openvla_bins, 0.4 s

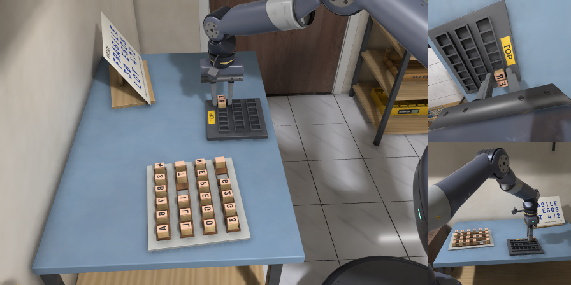R 22 -120 1111, 2 75 67, -100 4 -2, 31. Camera 698, -1 -75 -67

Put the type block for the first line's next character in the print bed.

119 137 97 128 127 127 72
